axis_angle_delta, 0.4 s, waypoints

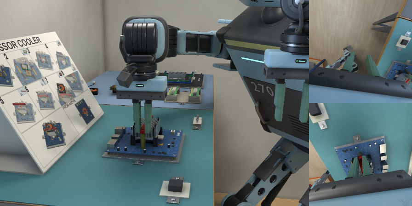R 591 54 68, -1 1 -100, 81 -59 -2, 11. L 400 313 148, 0 0 -100, 81 -59 0, 34. Base. Camera 912 748 348, -43 -86 -28, -89 45 1

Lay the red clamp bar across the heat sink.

right position: 0.0 0.0 -0.1; gripper: 2.6
left position: 0.0 0.0 0.0
base: 0.0 0.0 0.0
